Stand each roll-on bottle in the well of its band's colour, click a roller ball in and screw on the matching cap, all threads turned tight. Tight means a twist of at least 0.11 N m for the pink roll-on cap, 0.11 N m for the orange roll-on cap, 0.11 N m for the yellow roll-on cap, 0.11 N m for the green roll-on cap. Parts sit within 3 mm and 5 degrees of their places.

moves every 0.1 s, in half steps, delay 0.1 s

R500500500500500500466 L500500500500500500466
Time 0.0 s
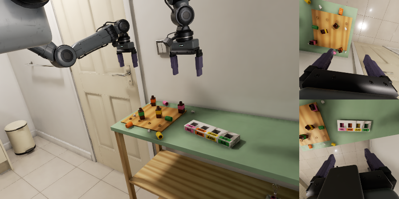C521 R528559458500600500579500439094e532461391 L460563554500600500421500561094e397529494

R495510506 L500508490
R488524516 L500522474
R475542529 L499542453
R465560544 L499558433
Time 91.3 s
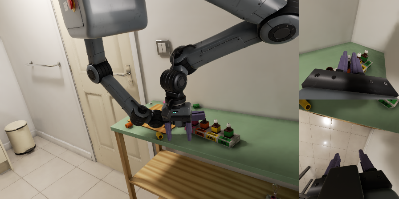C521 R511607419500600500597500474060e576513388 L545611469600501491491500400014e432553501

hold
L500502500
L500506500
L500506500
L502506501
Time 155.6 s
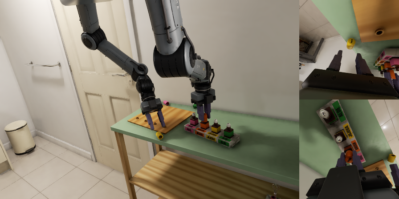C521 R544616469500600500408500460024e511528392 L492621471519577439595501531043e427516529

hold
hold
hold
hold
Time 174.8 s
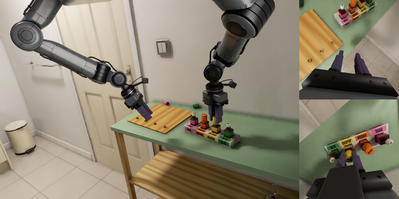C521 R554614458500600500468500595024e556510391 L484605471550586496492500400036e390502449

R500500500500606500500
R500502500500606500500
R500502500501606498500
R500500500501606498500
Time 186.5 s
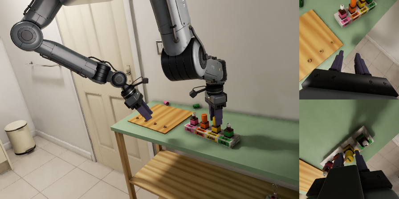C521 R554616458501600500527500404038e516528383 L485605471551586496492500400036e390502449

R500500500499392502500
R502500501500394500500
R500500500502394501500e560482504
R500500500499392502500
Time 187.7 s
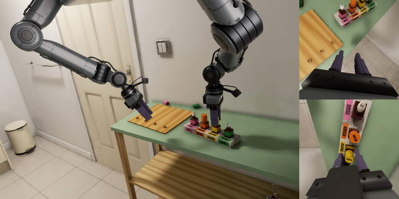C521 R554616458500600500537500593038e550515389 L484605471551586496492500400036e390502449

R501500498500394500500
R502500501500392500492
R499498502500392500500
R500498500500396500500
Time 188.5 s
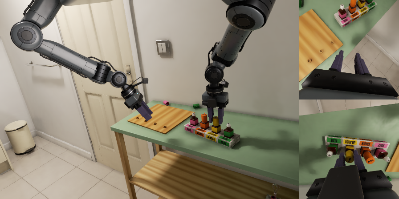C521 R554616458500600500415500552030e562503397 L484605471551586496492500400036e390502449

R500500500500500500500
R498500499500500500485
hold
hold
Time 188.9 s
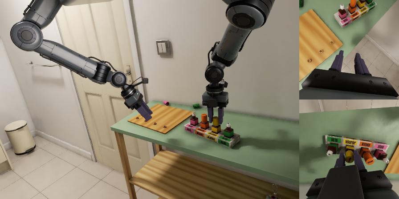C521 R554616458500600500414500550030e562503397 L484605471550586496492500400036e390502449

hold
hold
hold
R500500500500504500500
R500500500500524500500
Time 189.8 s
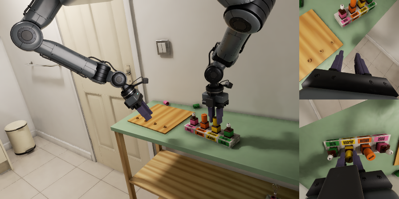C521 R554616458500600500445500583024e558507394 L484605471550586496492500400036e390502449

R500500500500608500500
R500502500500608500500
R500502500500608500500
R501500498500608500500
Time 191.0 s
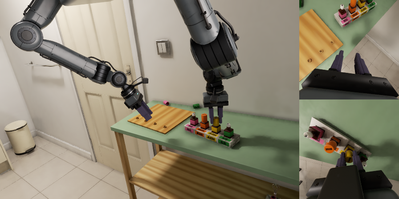C521 R554616458500600500594500467024e530525383 L484605471550586496491500400036e390502449

R498502499500608500500
R498502499498606499500
R500500500500606500500
R500500500500608500500
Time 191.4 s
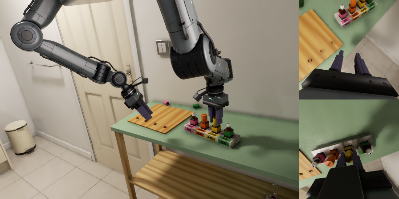C521 R554616458500600500549500413024e521528383 L484605471550586496492500400036e390502449

R500500500500608500500
R500500500500608500500
R500500500500608500500
R500500500500608500500
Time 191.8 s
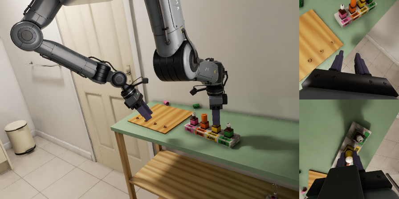C521 R554616458500600500469500405024e510529385 L484605471550586496492500400036e390502449

R499500502500604500500e475498521
R500500500498586499500
R500500500498562499514
R499500502500532500500
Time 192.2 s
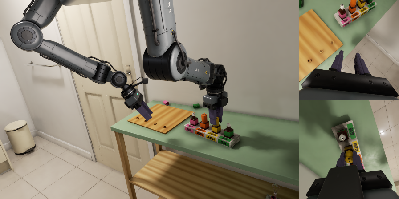C521 R554616458500600500410500457024e504529391 L485605471551586496492500400036e390502449

R499500502500510500500
hold
hold
hold
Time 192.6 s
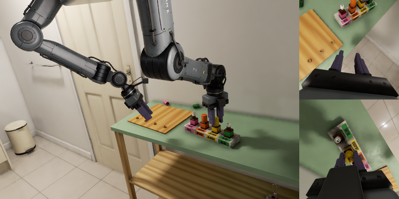C521 R554616458500600500406500465036e503529391 L485605471550586496492500400036e390502449

hold
hold
R502486501 L500500500514524501509
R500472500 L500500500531552499500
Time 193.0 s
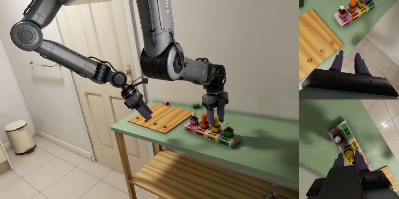C521 R554616458500600500406500465038e504529391 L484605471550586496489501401036e390502449

R495454493500496500500 L502500501544574496500
R486446479500492500500 L500500500549588496500e472512580
R473462450500482500500 L498500499552592495500
R457484428500472500500 L499500502554594497500
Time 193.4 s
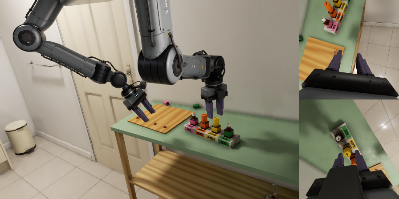C521 R552606455500600500408501461038e502529385 L485605471550586496437533430045e385504462

R450496415499466502500 L498500496554594497500
R451500413500464500500 L500500500552592495500e497508582
R451502413500466500500 L500500500547578496500
R449502413500466500500 L501502506537562499500
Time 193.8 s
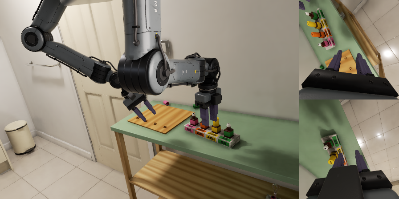C521 R541605437500600500421501439038e492528367 L484605471550587496413550502045e383506479

R449500413500466500500 L504504521524538501500
R450500415499466502500 L510506549515518504500
R452502416499466502500e463462425 L517510575513512506500
R452502416500466500500e468458424 L522514599519514508500
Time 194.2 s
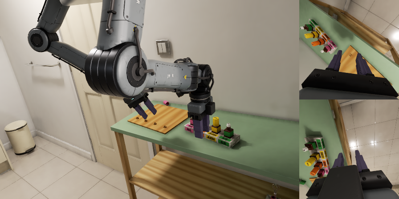C521 R530605418500600500440500420038e481522350 L486607478548588498417545533045e384508488

R456508424500470500500e472458435 L523516607522516507500
R462514439500476500500e482464452 L521516609522516507500
R479510465500486500500 L524514611523516506500
L524514608525518504500
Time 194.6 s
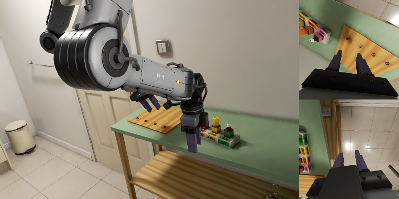C521 R521607402500600500458500409038e475513336 L491610502543590508420534550045e390511500

L523514610523518503500
L524514608523518503500e533504554
L525512607524520501500
L525512607524520499500
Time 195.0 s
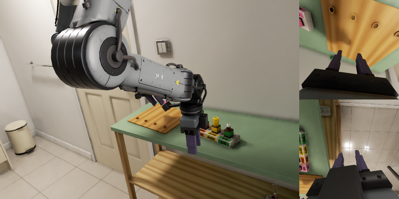C521 R521607402500600500458500409038e475512335 L496613526543588518428522566045e398513511

L524514608525520497500
L527512608525522497500
L528512606524522496500
L525512604522522495500
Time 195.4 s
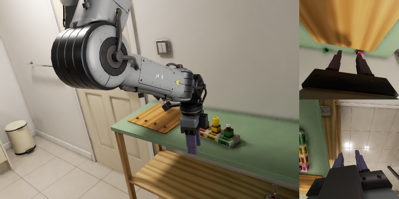C521 R521607402500600500458500409038e475512335 L502616550549583527440509580045e405513520

L520520587519518495500
L516526566517514495500
L510520536510508497500
hold
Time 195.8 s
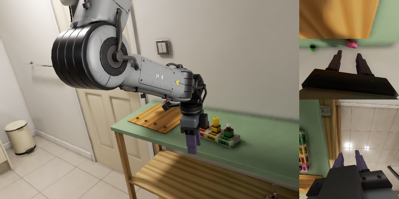C521 R521607402500600500458500409038e475512335 L507621567556577531451500587045e415515526

hold
L498500499500500500500
hold
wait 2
L502516501500502500500
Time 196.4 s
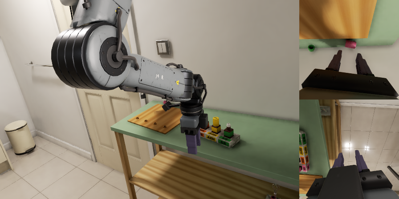C521 R521607402500600500458500409038e475512335 L507621567556577531452500588045e417515526

L506534502500506500500
R501500498 L507540501
L503538500500502500460
L498528499500500500460
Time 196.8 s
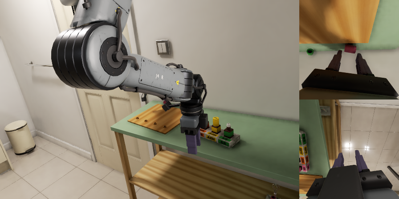C521 R521607402500600500458500409038e475512335 L508627568557577530454500589045e422517525

L498518499500500500460
L500510500
hold
L500500500500500500466
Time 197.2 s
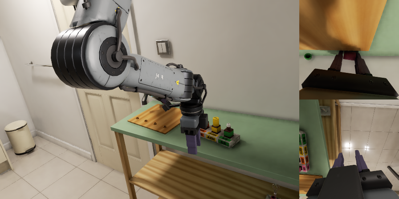C521 R521607402500600500458500409038e475512335 L508632568557577530454500589034e427519523

hold
hold
hold
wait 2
L500492500
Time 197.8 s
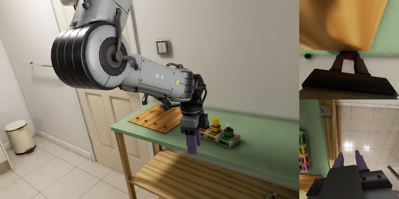C521 R521607402500600500458500409038e475512335 L508632568557577530454500589033e427519523

L498482499
L500474490
L503472477
L507482452
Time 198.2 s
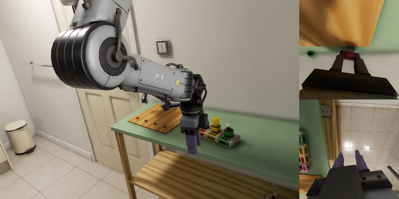C521 R521607402500600500458500409038e475512335 L508627566557577529454500589033e423518524

L511492432500500500500e480502484
L513498416
L512500417
L509504421
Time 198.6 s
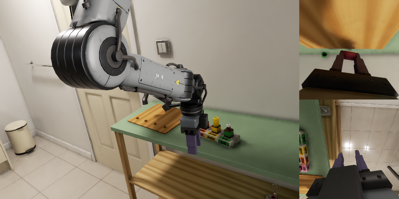C521 R521607402500600500458500409038e475512335 L510626549557577529454500589033e417519518

L511506432
L506512457
L503516480
L502516494
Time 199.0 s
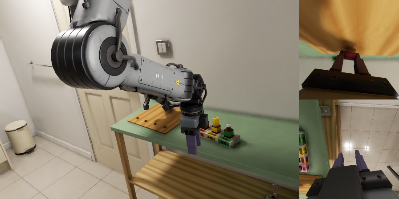C521 R521607402500600500458500409038e475512335 L511628538557577529454500589033e417521514

L500512500
hold
hold
L500500500
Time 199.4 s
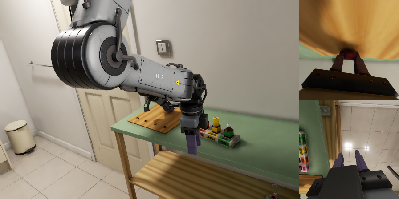C521 R521607402500600500458500409038e475512335 L511630538557577529454500589033e419522512

hold
L500500500500500500512
hold
hold
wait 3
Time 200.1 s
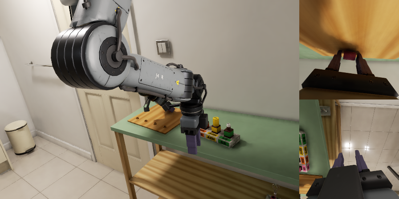C521 R521607402500600500458500409038e475512335 L511630538557577529454500589045e419522512

hold
hold
hold
L500484500
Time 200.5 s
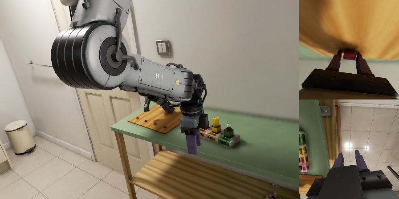C521 R521607402500600500458500409038e475512335 L511630538557577529454500589045e419522512

L506468499499502502500
L522464502498506506500
L546468503494514511489
L573484504492520517500
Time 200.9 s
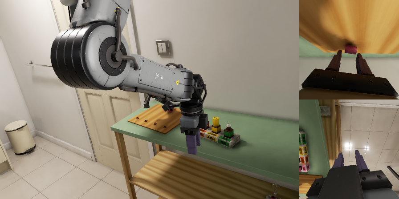C521 R521607402500600500458500409038e475512335 L513624538556578528456500590045e416520515

L589500507493526522500
L594506503491528524500
L585506506491526524500
L563504504495520519500
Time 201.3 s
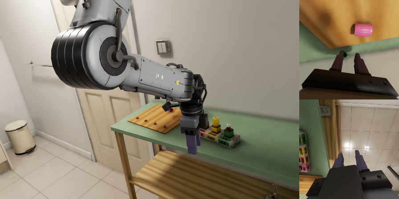C521 R521607402500600500458500409038e475512335 L531623539547587514473499596034e434521521

L540502504497512513500
L516502500498506506500
L504500501
hold
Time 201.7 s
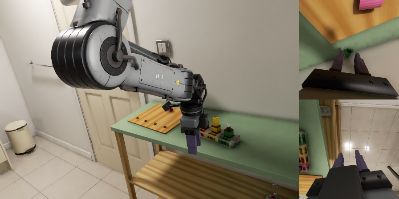C521 R521607402500600500458500409038e475512335 L541624540540592507484500599034e449520523

hold
hold
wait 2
L504508501
L510518500
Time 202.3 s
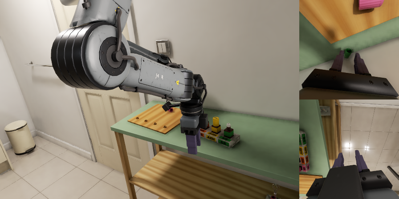C521 R521607402500600500458500409038e475512335 L541624540540592507484500599034e449520523

L514524498
L512526501
L510524503
L506522502500500500466
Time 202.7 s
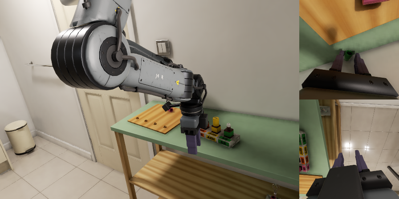C521 R521607402500600500458500409038e475512335 L544628540540592506484500599034e455520521

L504518501
L503512500
hold
hold
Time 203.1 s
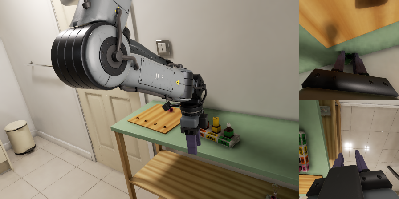C521 R521607402500600500458500409038e475512335 L545632540540592506484500599023e461520519

L499502502
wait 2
L497494498
L494486495
L490476490500502500500
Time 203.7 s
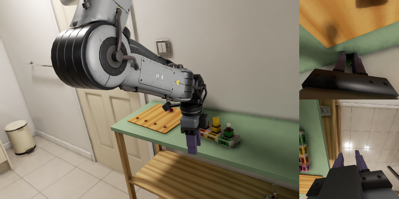C521 R521607402500600500458500409038e475512335 L545632540540591506484500599023e460520520

L488470486500506500500
L478478483500516500500
L469490478500526500500
L466496476500532500500e469490526
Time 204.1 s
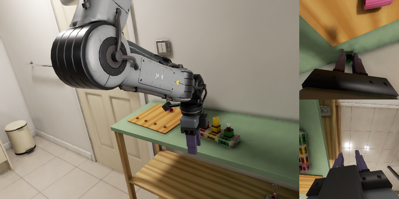C521 R521607402500600500458500409038e475512335 L541626536540592503492500600023e449520523

L464500474500534500500
L463500476498536499500
L461500475497536500500
L461500475499536502500
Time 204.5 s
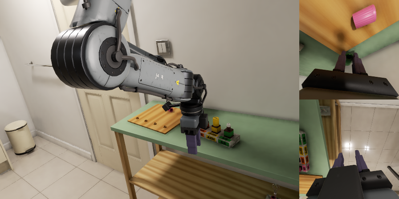C521 R521607402500600500458500409038e475512335 L532626531540591493519500598023e443518528

L463500476500536500500
L460502476500536500500
L461500475500536500500
L463500476500536500500
